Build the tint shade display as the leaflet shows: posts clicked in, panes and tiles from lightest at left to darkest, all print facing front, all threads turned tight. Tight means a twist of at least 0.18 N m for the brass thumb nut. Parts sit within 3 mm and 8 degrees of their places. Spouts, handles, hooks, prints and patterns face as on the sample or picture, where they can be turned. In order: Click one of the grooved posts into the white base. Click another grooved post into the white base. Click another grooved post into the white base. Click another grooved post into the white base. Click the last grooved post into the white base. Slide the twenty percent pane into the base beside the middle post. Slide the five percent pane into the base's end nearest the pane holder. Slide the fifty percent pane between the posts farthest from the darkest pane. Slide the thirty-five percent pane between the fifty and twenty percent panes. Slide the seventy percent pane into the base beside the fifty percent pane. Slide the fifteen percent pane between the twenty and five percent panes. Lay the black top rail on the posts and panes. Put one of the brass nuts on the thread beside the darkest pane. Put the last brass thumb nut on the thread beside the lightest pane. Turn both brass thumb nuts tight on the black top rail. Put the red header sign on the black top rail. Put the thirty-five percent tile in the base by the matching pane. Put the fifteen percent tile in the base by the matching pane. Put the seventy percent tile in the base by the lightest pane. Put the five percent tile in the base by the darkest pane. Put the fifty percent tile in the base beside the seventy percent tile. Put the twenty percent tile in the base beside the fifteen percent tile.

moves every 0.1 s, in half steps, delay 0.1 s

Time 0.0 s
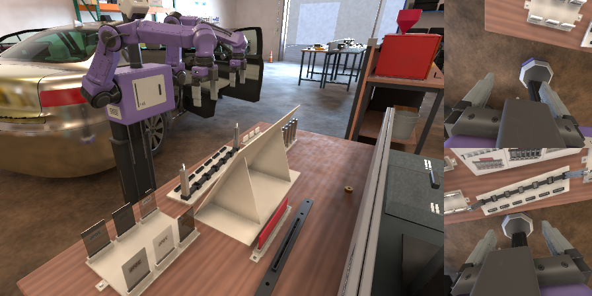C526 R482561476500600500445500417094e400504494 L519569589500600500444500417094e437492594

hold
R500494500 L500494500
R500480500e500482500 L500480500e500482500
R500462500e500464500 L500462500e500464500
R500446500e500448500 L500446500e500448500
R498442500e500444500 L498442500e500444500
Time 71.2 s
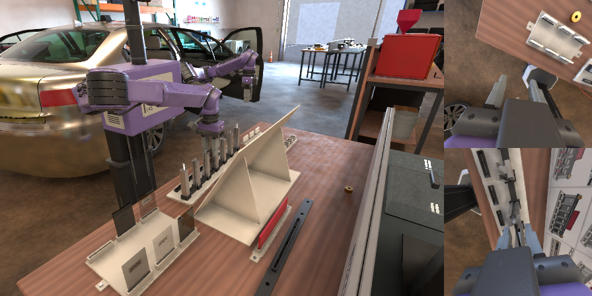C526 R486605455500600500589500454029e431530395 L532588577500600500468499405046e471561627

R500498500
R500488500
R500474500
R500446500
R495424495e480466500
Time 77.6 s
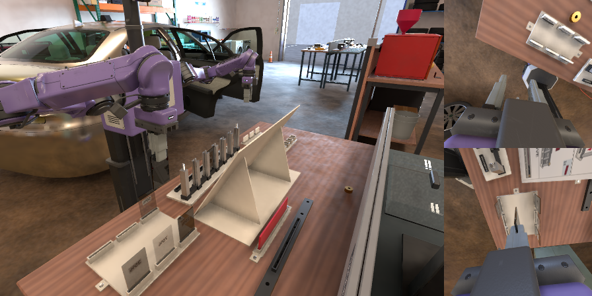C526 R462570389497600495586500449002e384530381 L532588577500600500468500405046e471561627

R563510616496496501500e582464510
R540516625496496501500e571470511
R521520627498494502500e562468516
R507520620498494502500e554474516
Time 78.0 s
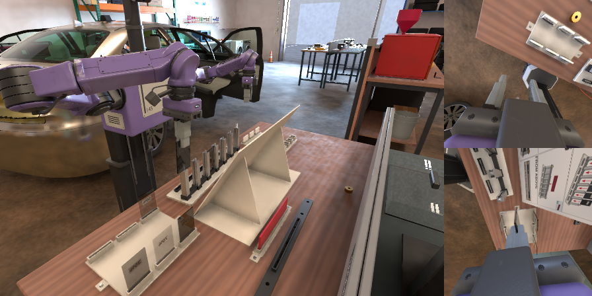C526 R471571405496600492587500450002e394525383 L532588577500600500468500405046e471562627

R499520606
R497516579500496502500
R499512553
R498506526
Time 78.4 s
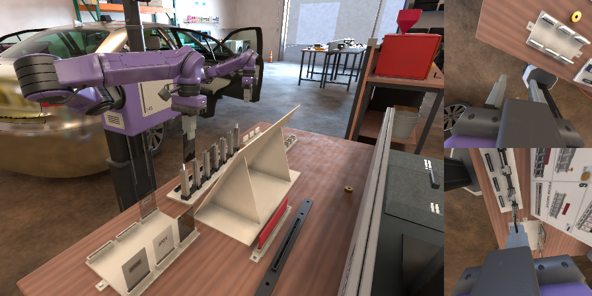C526 R472574425495599490588500453002e403520386 L532588577500600500468499405046e471561627

hold
hold
hold
R500500500
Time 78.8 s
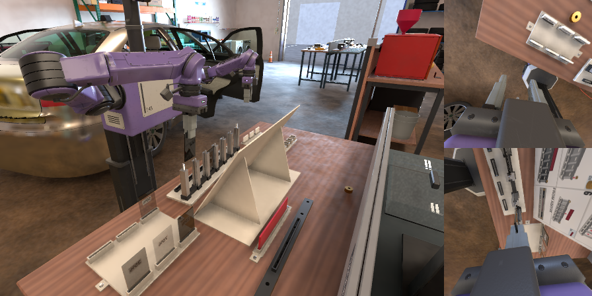C526 R472575427495599491589500454002e404520386 L532588577500600500468500405046e471561627

hold
R500504500
R498508500
R497514497
R497518495
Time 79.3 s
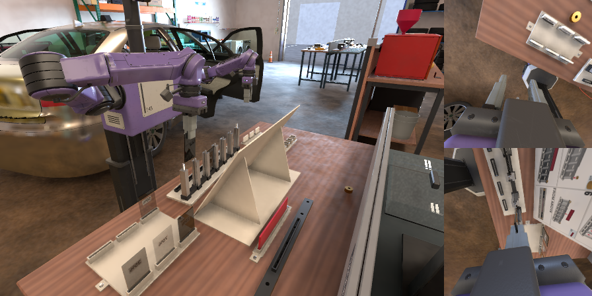C526 R472576427495599491589500454002e404520386 L532588577500600500468499405046e471561627

R497520495
R498520498
R500516500
R500512500
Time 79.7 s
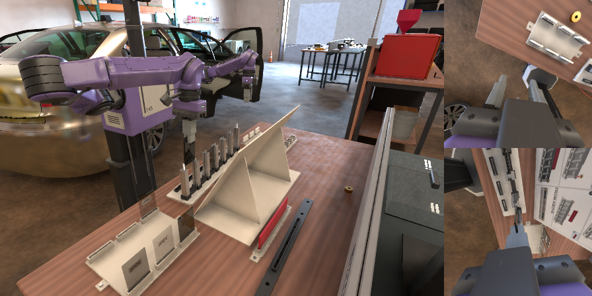C526 R471579426495599491589500454002e404522386 L532588577500600500468499405046e471561627

R502508502
R502506502
R502506502502500500500
R500508500504500499500
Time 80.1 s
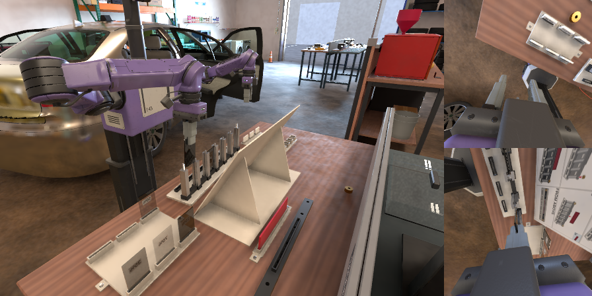C526 R472580427495599491589500454002e404522386 L532588577500600500468500405046e471561627

R498510498509500496500
R495510495511500494500
R493512492512500492500
R494514490512500492500
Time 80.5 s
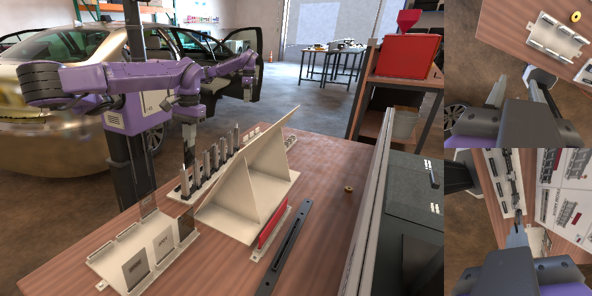C526 R471582426497600496589501454002e401525384 L532588577500600500468499405046e471561627

R493512492510500492500
hold
hold
hold
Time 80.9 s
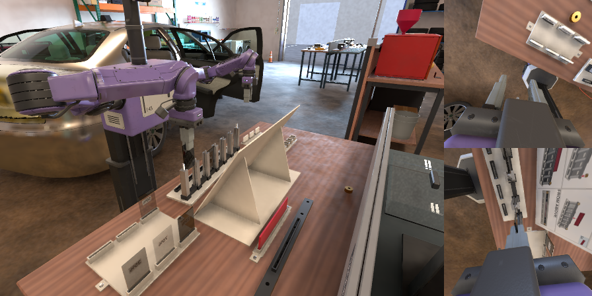C526 R470584425500600500589500454002e398528382 L532588577500600500468499405046e471561627

hold
R500508498
R500520498e505514497
R500544498e505522495
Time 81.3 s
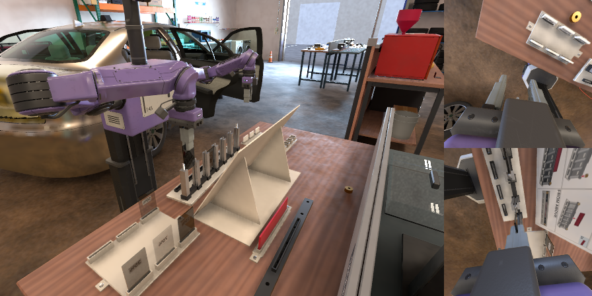C526 R470584425501600500589500454002e397528382 L532588577500600500468499405046e471561627

R500562500e508530493
R500576500e508532493
R500576500e508532493
R500568500e509528496
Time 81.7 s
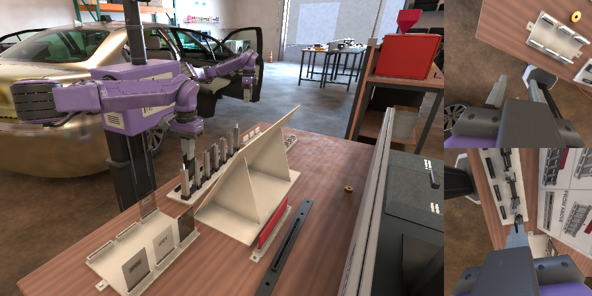C526 R470596425500600500589500454002e399534381 L532588577500600500468499405046e471562627

R500556500e505526495
R500542500e505518497
R500530500
R500518500
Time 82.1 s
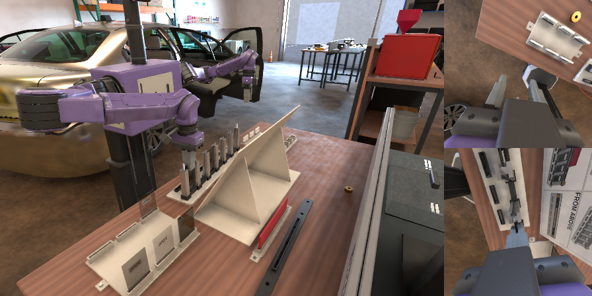C526 R470603425500600500589500454002e400537380 L532588577500600500468499405046e471561627

hold
hold
hold
R500502500500500500527
hold
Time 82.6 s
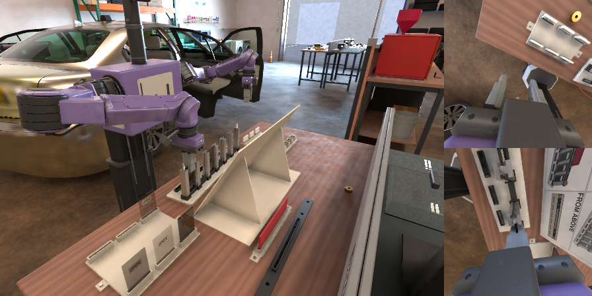C526 R470605425501600500589500454002e400537380 L532588577500600500468499405046e471561627

hold
R498500500
R498496500
R498488500
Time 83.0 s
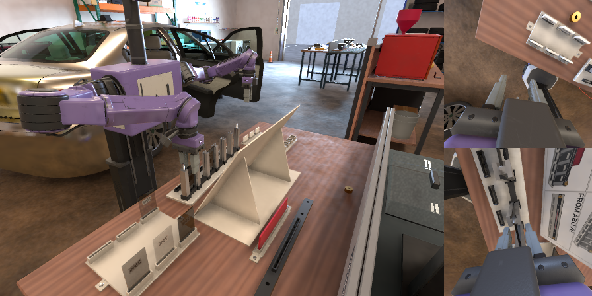C526 R470605425501600500589500454029e400537380 L532588577500600500468499405046e471561627

R500468500
R500446500
R497422497500504500500
R488406489500510500500
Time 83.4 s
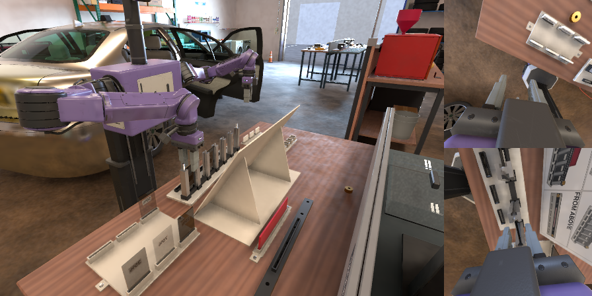C526 R470600425501600500589499454029e399534381 L532588577500600500468500405046e471561627

R467412474500516500500e449480501
R438440454500520500500
R414472436500520502500
R402496425502520502500
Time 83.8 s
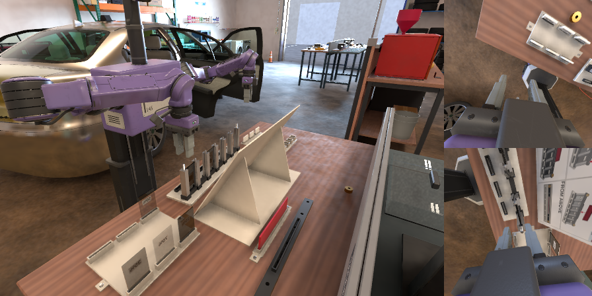C526 R466587421501600500585499447029e392532381 L532588577500600499468499405046e471561627

R402520425502520502500
R410546433500520502500
R422566442500518502500
R438572454500516502500
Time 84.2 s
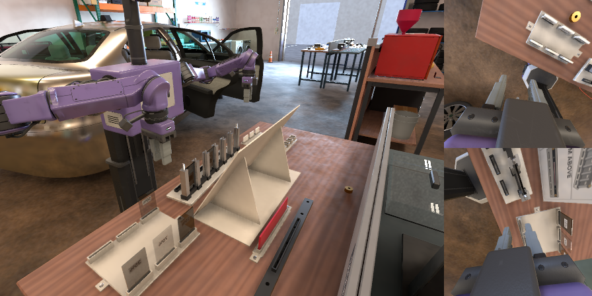C526 R451588409501600501578500438029e371541381 L532588577500600500468499405046e471561627

R455564464500514502500
R468548477500510502500
R481530486
hold
